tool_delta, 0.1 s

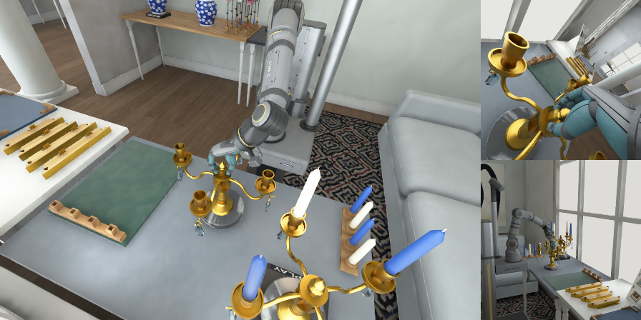R -20 466 430, 1 100 0, -96 1 26, 20, tips 13 23 104, 20 55 105, 5 56 105. Base. Camera 656, 5 70 71, 100 -7 0

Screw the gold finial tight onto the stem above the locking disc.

R499500501499500572485t500512497i499494498m500492497
